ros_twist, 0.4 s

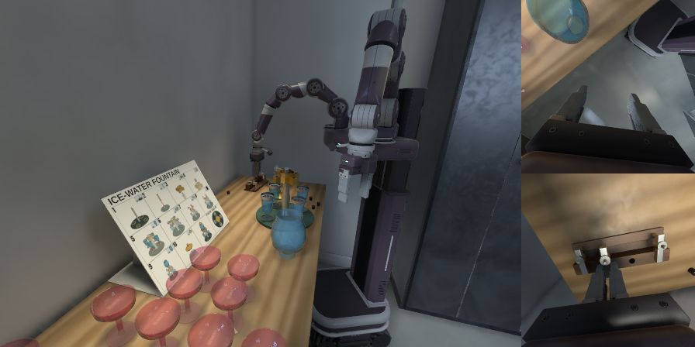R 466 -329 83, 0 0 -100, 51 86 0, 11. L 269 435 242, 1 1 -100, -94 -34 -1, 73. Base. Camera 622 1030 507, -12 -95 -30, -99 12 1

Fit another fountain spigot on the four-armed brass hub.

right_twist: {linear: {x: -0.097, y: 0.129, z: 0.116}, angular: {x: 0.01, y: 0.00, z: -0.18}}
right_gripper: {position: 0.000}
left_twist: {linear: {x: 0.000, y: 0.000, z: 0.000}, angular: {x: 0.00, y: 0.00, z: 0.00}}
left_gripper: {position: 0.073}
cmd_vel: {linear: {x: 0.000, y: 0.000}, angular: {z: 0.000}}
